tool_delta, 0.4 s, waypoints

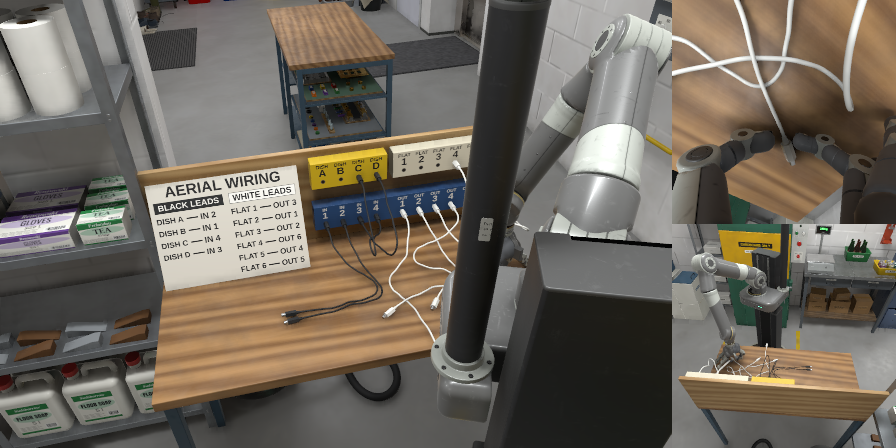R 366 932 974, 0 100 0, 73 0 69, 21, tips 0 -23 158, 30 125 156, 0 21 160, -30 125 157. Base. Camera 944, -3 59 80, 100 4 0

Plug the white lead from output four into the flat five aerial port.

R500500507500500500501t500500500m500500500r500499500 B500500500
